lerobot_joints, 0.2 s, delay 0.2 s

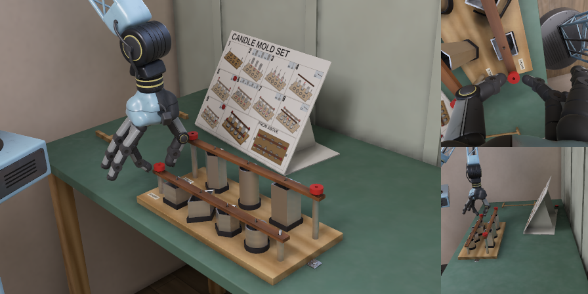R joints -21 38 -71 141 59 42 121, 370 -253 103, 0 0 -100, -79 62 0, 32, tips 0 -29 176, 30 114 165, 0 26 178, -30 114 165. Torso joints 519. Base. Camera -624 -1020 719, 77 47 -43, 50 -87 -5
{"j1.pos": -21.2, "j2.pos": 37.6, "j3.pos": -71.2, "j4.pos": 140.9, "j5.pos": 59.4, "j6.pos": 42.4, "j7.pos": 121.4, "grip.pos": 21, "thumb_x.pos": 0.0, "thumb_y.pos": -28.8, "thumb_z.pos": 175.5, "index_x.pos": 30.3, "index_y.pos": 113.8, "index_z.pos": 165.4, "middle_x.pos": 0.0, "middle_y.pos": 26.2, "middle_z.pos": 177.6, "ring_x.pos": -30.3, "ring_y.pos": 114.2, "ring_z.pos": 165.1, "t1.pos": 518.6, "forward.pos": 0.0, "left.pos": 0.0, "turn_left.pos": 0.0}

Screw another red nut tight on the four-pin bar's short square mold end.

{"j1.pos": -14.8, "j2.pos": 30.3, "j3.pos": -62.1, "j4.pos": 141.0, "j5.pos": 51.9, "j6.pos": 34.9, "j7.pos": 86.4, "grip.pos": 21, "thumb_x.pos": 0.0, "thumb_y.pos": -29.2, "thumb_z.pos": 175.5, "index_x.pos": 30.3, "index_y.pos": 124.3, "index_z.pos": 156.9, "middle_x.pos": 0.0, "middle_y.pos": 26.4, "middle_z.pos": 177.6, "ring_x.pos": -30.3, "ring_y.pos": 124.0, "ring_z.pos": 157.5, "t1.pos": 518.6, "forward.pos": 0.1, "left.pos": 0.0, "turn_left.pos": 0.0}
